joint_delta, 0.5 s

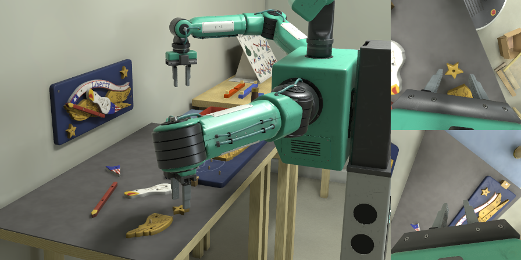R joints 115 46 -108 93 -73 90 92, 619 -283 231, -1 0 -100, -75 -67 0, 36. L joints 98 73 -114 140 79 -78 -62, 360 298 41, -1 0 -100, -76 65 0, 61. Torso joints 610. Base. Camera -251 1619 715, 37 -88 -31, -92 -39 0

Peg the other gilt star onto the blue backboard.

L498495500499499501504500 B500500500
